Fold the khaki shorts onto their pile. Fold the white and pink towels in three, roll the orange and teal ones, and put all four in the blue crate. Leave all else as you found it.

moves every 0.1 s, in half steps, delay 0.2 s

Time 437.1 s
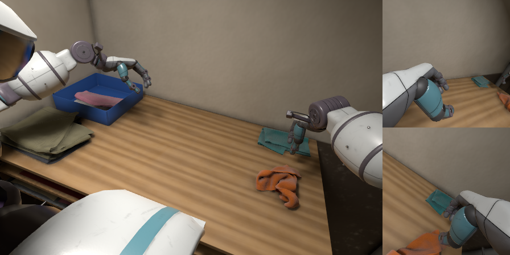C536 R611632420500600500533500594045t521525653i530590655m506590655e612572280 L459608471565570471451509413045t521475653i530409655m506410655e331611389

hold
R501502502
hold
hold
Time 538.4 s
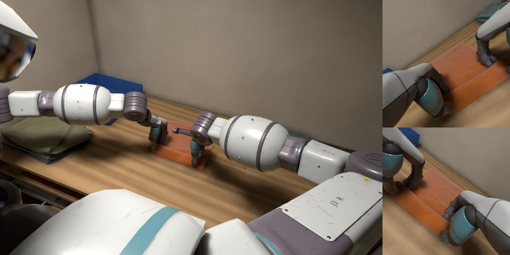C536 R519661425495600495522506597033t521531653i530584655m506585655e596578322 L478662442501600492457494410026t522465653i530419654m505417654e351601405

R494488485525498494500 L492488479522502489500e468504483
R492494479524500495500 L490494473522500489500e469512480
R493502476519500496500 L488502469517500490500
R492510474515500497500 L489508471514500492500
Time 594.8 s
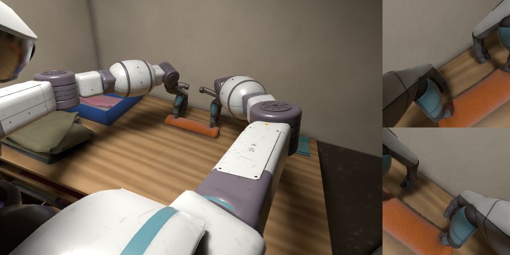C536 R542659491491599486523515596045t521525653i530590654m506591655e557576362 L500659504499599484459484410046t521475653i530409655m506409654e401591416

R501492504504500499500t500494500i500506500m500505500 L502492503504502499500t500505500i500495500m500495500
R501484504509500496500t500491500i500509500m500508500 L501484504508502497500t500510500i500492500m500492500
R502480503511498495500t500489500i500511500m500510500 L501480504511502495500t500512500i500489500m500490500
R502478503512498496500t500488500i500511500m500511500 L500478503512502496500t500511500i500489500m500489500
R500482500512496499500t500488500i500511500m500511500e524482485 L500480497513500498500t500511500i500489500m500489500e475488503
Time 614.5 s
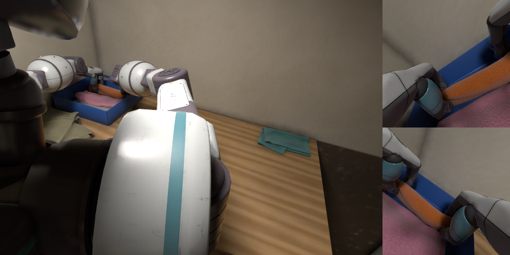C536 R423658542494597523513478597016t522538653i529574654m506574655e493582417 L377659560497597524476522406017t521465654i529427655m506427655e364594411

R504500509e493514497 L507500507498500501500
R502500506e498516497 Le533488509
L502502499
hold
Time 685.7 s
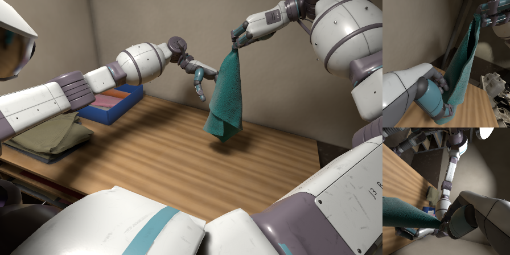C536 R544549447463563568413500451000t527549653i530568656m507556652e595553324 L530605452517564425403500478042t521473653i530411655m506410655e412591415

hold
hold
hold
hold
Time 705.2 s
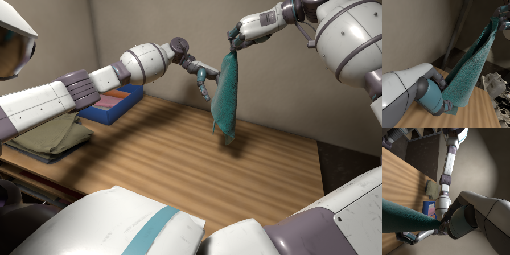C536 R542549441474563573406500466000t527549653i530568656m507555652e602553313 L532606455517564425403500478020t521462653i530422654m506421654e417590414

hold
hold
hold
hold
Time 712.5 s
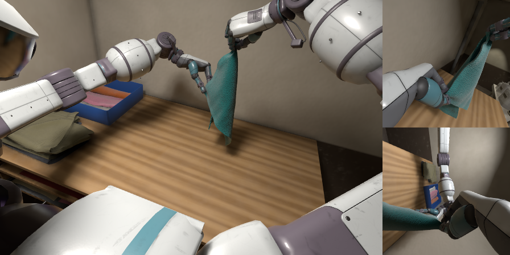C536 R543550447503566575400500504000t526549653i530568656m507555652e603546308 L524602465532565431408504461000t520450654i528432655m505437654e404590416

R501502512497522500500 L483488517502490499500
R499502513497524500500 L484488516503490500500
R499502513498524501500 L483490517503488500500
R499502513497522502500e492470503 L483488517504488499500
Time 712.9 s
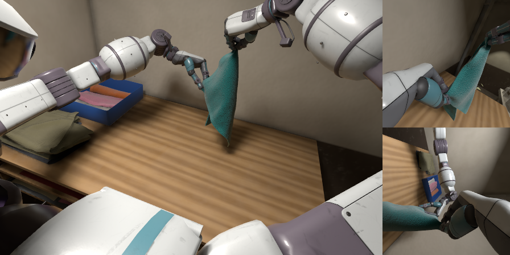C536 R544550449514567573402500519000t526549653i530568656m507556652e602542307 L521600468537565434411505455000t520449654i528432655m505437654e399590416

R499502513497522502500 L482488515504488499500
R500502514497524502500 L482486515506490501500e467490501
R500500514495524503500 L480484517506490501500e468486500
R500502514493522505500 L482484515507488500500
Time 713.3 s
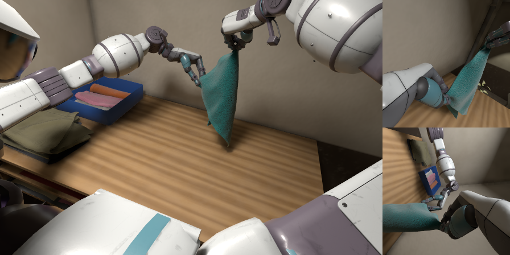C536 R544551452526569567407499537000t526549653i530568656m507556652e601536308 L517597473542567439415506447000t520449654i528432655m505437654e393590416

R500504514493522505500 L482488515507488500500
R503504515496522505500 L482488515507488500500
R503500515496522505500 L482484515506488501500
R500504514496522508500 L483486514507490500500
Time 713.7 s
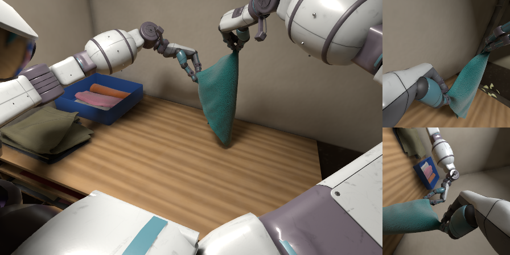C536 R545552455534573559415498552000t526549653i530568656m507556652e598532311 L514594476547570446420509441000t520449654i528432655m505437654e386588416

R500504514496522508500 L485484513507490500500
R503504515497522507500 L485486513507488500500
R503502515497522507500 L485482513508488501500
R502502513499522508500 L483484514508488501500
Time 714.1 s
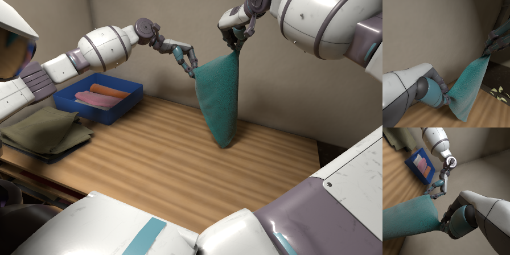C536 R546553458539577551424495565000t526549653i530568656m507556652e595529315 L510591479551573454425512435000t520449654i528432655m505437654e381587416

R502502513500522507500e488484511 L486482512507490500500
R502504513500522507500 L486484512507490500500e476484497
R503504515499520508500 L486482512508488501500e477480499
R503502515500520510500 L488480514508488501500e479480498
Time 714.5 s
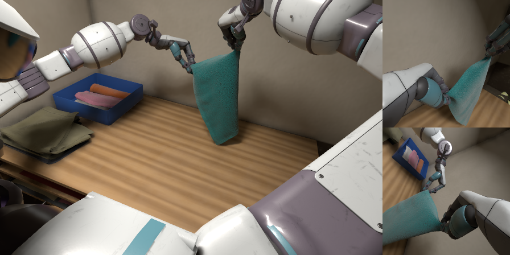C536 R546553460542579544435492575000t526549653i530568656m507556652e593526318 L508588482553575461429514431000t520449654i528432655m505437654e376585416

R505510514501522512500 L488488511507488503500
R503506515501522512500 L489482513508490501500
R503502515499520513500 L489478513510490503500
R503504515499520513500 L489484513510488503500
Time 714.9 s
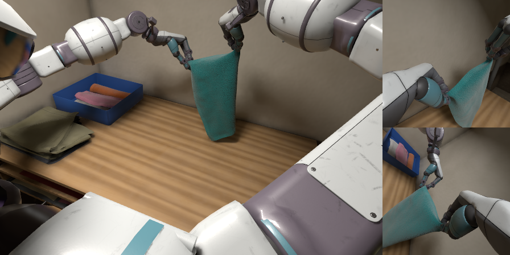C536 R547555463542583538448488584000t526549653i530568656m507556652e590525321 L505585485555578470435517426000t520449654i528432655m505437654e371581415

R505504514501520512500 L489482513508488504500
R505504514501520512500 L490482510508490504500
R505504514500520514500 L491480511511490505500
R505504514500518514500 L493482510511490505500
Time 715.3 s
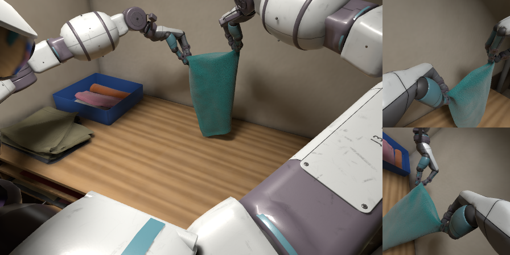C536 R548556466538587531464484592000t526549653i530568656m507556652e588525324 L503581489555581480441521422000t520449654i528432655m505437654e368578415

R505504514502518513500 L493480510508488504500
R505504514502518513500 L494480512508488504500
R505504514500516514500 L495482511510490503500
R505504514502516513500 L497482510511490505500
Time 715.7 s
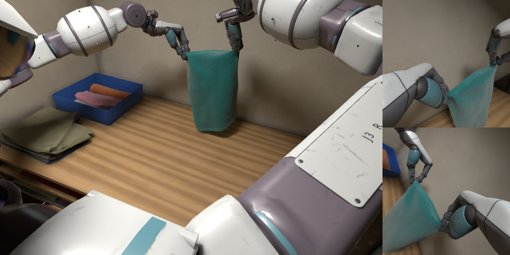C536 R549557469533590527477481595000t526549653i530567656m507556652e587525327 L501577491554583488446524419000t520449654i528432655m505437654e366574415

R508506514503516515500e496502508 L495482511509490506500
R508504514505516514500e496500505 L497480510509490506500e496476501
R506504513505516514500 L497482510509490506500t506462482
R504504512508516514500 L499478508509490506500
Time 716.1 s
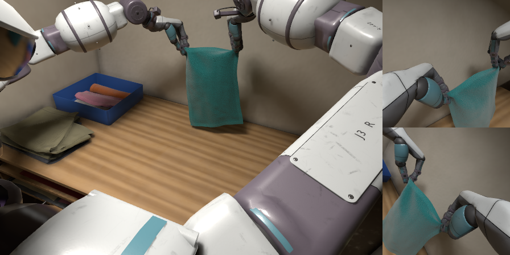C536 R550558472525594524492477597000t525549653i530567656m507556652e585526329 L500573494551586499452528417000t520449654i528432655m505437654e365571415

R505506511510516515500 L497482510509490506500
R506506513510516515500 L499484508509490506500
R506504513510516515500 L500480510509490506500
R506506513510516515500 L500480510509490506500
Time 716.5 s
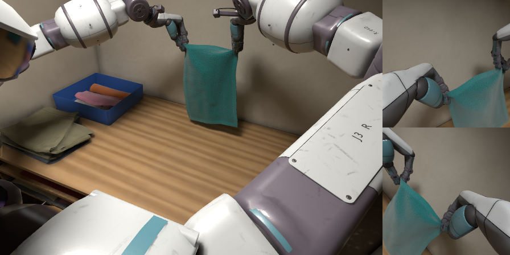C536 R550559475518595527506472596000t525549653i530567656m507556652e585528330 L499569496548588508456532416000t520449654i528432655m505437654e365567415

R505508511510516515500 L500480510509492506500
R505506511512514514500 L499480508507492507500
R506504508511514512500 L499482508507492507500
R505506507508512511500e503506498 L501486504506492505500
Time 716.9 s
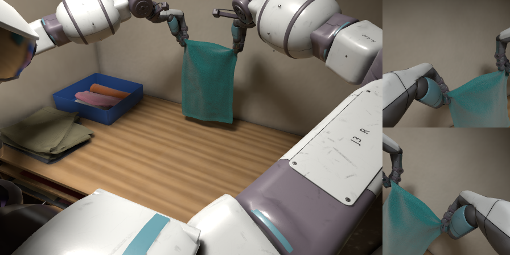C536 R551560477512594531519467593000t525549653i530567656m507557652e586531330 L499566498544589515460535415000t520449654i528432655m505437654e367564416

R505504507506508508500 L501490504506494505500
R503502505506504505500
R502502503504504502500 L501496502501498502500
R501502502501502502500
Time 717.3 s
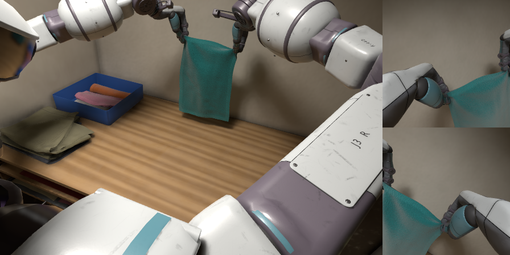C536 R552561479506593537529463588000t525549653i530567656m507557652e587533330 L499563500539590522463537415000t520449654i528432655m505437654e369561416

hold
hold
hold
hold
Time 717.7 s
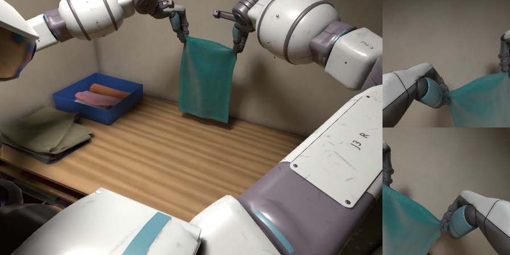C536 R552561480506593538530463588000t525549653i530567656m507557653e587534330 L499562500538590522463537415000t520449654i528432655m505437654e369560416

hold
hold
hold
hold
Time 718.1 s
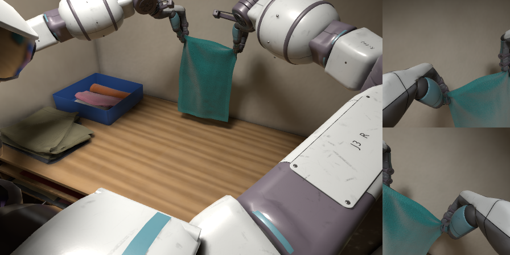C536 R552561480506593538530463588000t525549653i530567656m507557653e587534330 L499562500538590522463537415000t520449654i528432655m505437654e369560416

hold
hold
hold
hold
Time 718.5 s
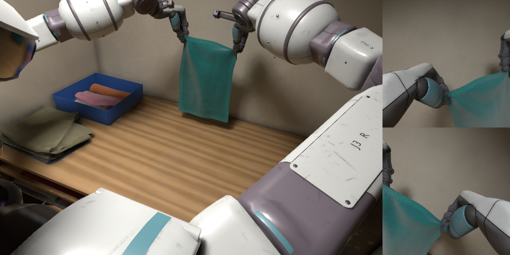C536 R552561480506593538530463588000t525549653i530567656m507557653e587534330 L499562500538590522463537415000t520449654i528432655m505437654e369560416

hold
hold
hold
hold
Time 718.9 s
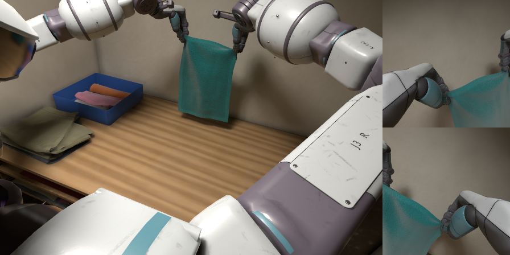C536 R552561480506593538530463588000t525549653i530567656m507557653e587534330 L499562500538590522463537415000t520449654i528432655m505437654e369560416

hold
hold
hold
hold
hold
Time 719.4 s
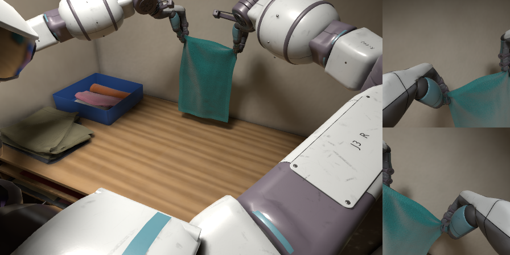C536 R552561480506593538530463588000t525549653i530567656m507557653e587534330 L499562500538590522463537415000t520449654i528432655m505437654e369560416

R500502500 L498502501
R499506498 L498504501
R499512498 L497510500
R500516497 L498514497
R499522496 L495518496
R497526492 L495520496e485506496
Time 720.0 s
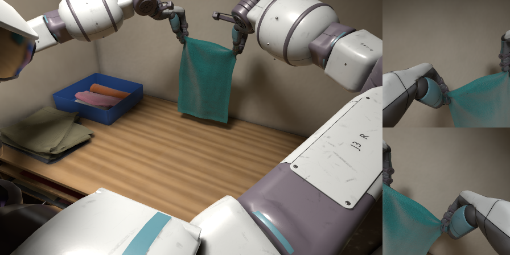C536 R552563479506592538530463588000t525549653i530567656m507557653e587534330 L498564500538590522463537415000t520449654i528432655m505437654e369561416

R496528491 L494524492
R496528491 L495526489
R496528488e507506493 L494528487
R494528485 L492528486
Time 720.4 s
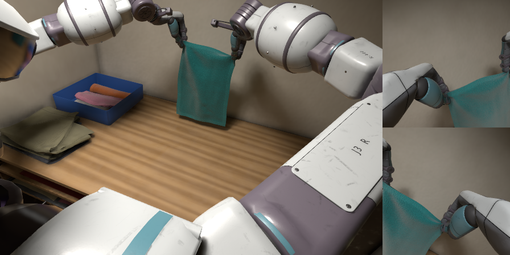C536 R551567478506592538530462588000t525549653i530567656m507557653e589537329 L498568499538590523463537415000t520449654i528432655m505437654e367563416

R491526477 L489528478
R488530469 L488528472
R487530465 L486530466
R486532463 L486530463500500500500
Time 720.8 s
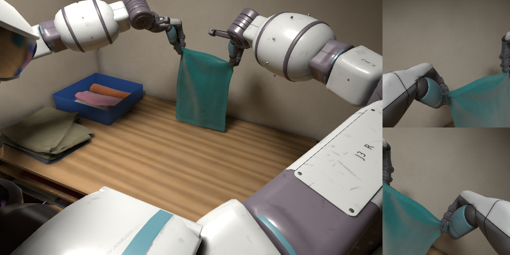C536 R550574474506592538530462587000t525549653i530567656m507557653e591539327 L496574495538590523463537415000t520449654i528432655m505437654e363566415

R486532463e513508481 L485532464e469512490
R486534466e512506482 L486534466e470510489
R487532468 L487534468
R487536468497500502500 L487534468498500501500
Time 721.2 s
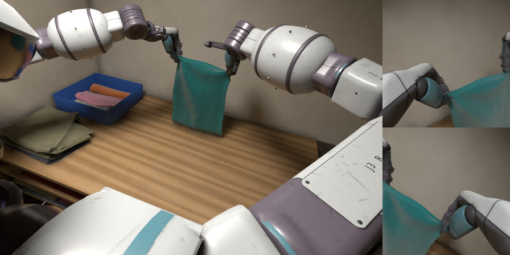C536 R547581466506592538530462587000t525549653i530567656m507557653e594542323 L493581488538590523463537415000t520449654i528432655m505437654e357570413

R489538466 L487538468497500502500
R489538466496500501500 L487536468497500502500
R487536468496500501500 L487534468497500502500
R486536466494500502500e506506491 L487536468497500502500
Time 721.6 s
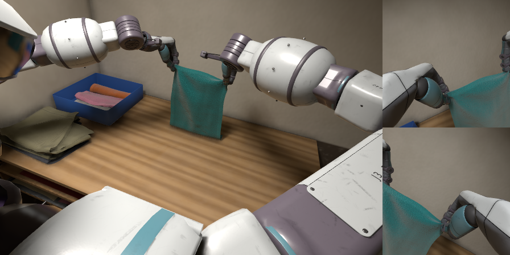C536 R544588459505593537531463588000t525549653i530567656m507557653e597545319 L490589481537590522463536414000t520449654i528432655m505437654e352573411

R487538468494502502500e506504488 L487536468495500503500e480506492
R487536468494502502500 L487538468495500503500e481506491
R487536468494500502500 L487536468494500502500e481508491
R489538466494500502500 L487540468494500502500
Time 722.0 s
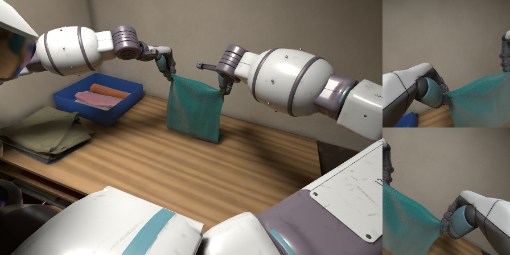C536 R541596452504594534532467589000t525549653i530567656m507557653e599547317 L487596474536591520463534414000t520449654i528432655m505437654e348576409

R487540468494500502500 L487538468495500503500
R488534469494500502500 L487534468495500503500
R487536468494500502500 L487536468493500505500
R487538468494500502500e506508491 L488538469
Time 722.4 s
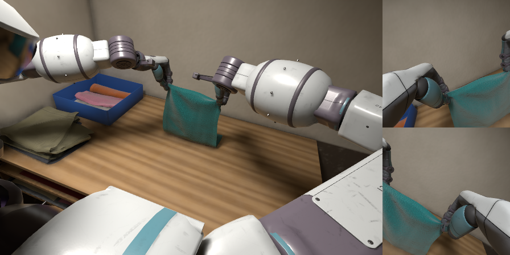C536 R538604445503595530532470590000t525549653i530567656m507557653e600550315 L485604467534592517462530412000t520449654i528432655m505437654e344578407

R487536468494500502500 L488534469495500503500
R488534469494500502500 L486534470494500502500
R488534469 L486534470494500502500e486504490
R489534471494500502500 L488536469495500503500e487504492
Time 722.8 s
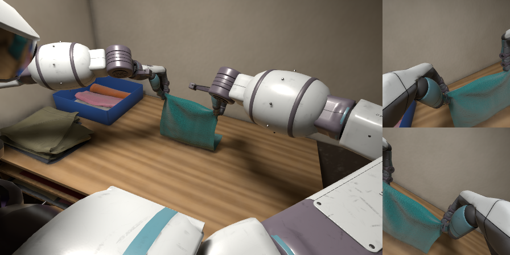C536 R536612438502596527532474591000t525549653i530567656m507557653e602552313 L482612460532594514462526411000t520449654i528432655m505437654e341581405

R489534471494500502500 L489532471495500503500e490506493
R488538469494500502500 L488536469495500503500e490510493
R489534471494500502500 L488534472495500503500
R488532472 L489534471495500503500
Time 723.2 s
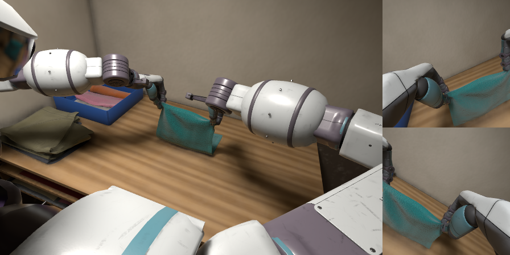C536 R534618433501597524532477592000t525549653i530567656m507557653e603555311 L480618454531595511461523411000t520449654i528432655m505437654e338583403

R488532472494500502500 L489532471494500502500
R488534469494500502500 L489534471494500502500
R489532471494502502500e502506496 L488534472495500503500
R489534471494502502500e502506496 L488534472495500503500
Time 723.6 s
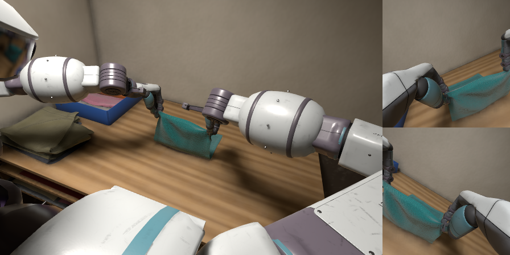C536 R531626426500598520532482593000t525549653i530567656m507557653e604558309 L477626447529595507461518410000t520449654i528432655m505437654e336585401

R488532472494500502500e502508496 L488532472495500503500
R489534471492500503500e504512495 L489534471495500503500
R490532473e504512495 L490532473494500502500
R490532473494500502500 L489530474494500502500
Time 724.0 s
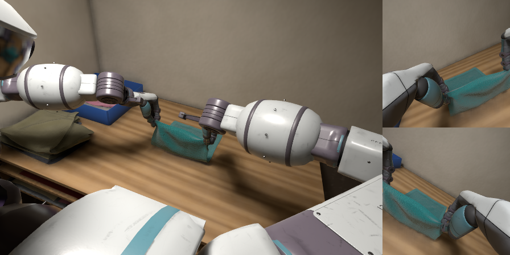C536 R528633420498599516533486593000t525549653i530567656m507557653e604560308 L475634441526596504461515409000t520449654i528432655m505437654e334587400

R490528475494500502500 L490528475495500503500
R491524480494500502500 L492526479495500503500
R494518485 L494518485
R496512491 L496510491497500502500
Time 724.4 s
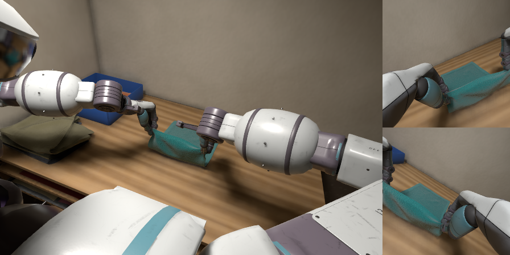C536 R527639415497599512533489594000t525549653i530567656m507557653e605563308 L473639436525597501461511409000t520449654i528432655m505437654e332589398

R499506496498500501500
hold
hold
hold
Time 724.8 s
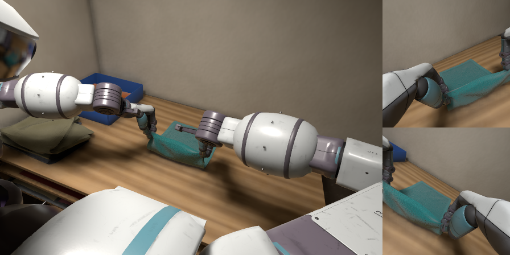C536 R526642412496599511533491594000t525549653i530567656m507557653e605564307 L472642433524597499460509409000t520449654i528432655m505437654e332590398

R498500497 L498502497e497494500
R497504495 L495504493e496494498
R495508489 L495506489
R494510485497500500500 L493510483498500501500
R493514483494500502500 L492514481495500503500
